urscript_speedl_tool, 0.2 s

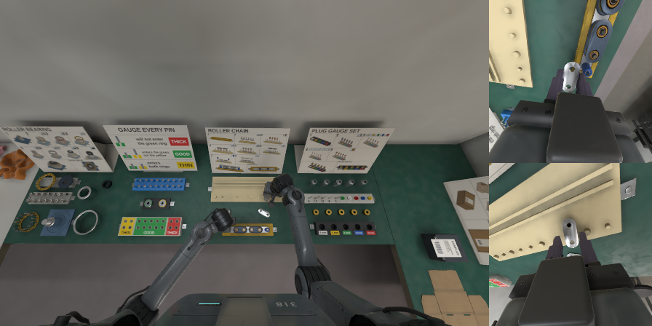R 133 897 168, -16 99 -4, 96 15 -22, 35. L -83 860 24, 1 100 0, 0 0 -100, 28. Base. Head 0 69. Camera 950, 0 93 36, 100 0 0

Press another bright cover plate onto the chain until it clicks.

speedl(in_tool([0.001, 0.013, 0.077, 0.34, 0.03, -0.01]), a=5) # right
rq_move(161) # right
speedl(in_tool([0.062, 0.106, 0.016, 0.00, 0.00, 0.00]), a=5) # left
rq_move(255) # left
set_base([0.000, 0.000, 0.00])
set_head([0.00, 0.00])
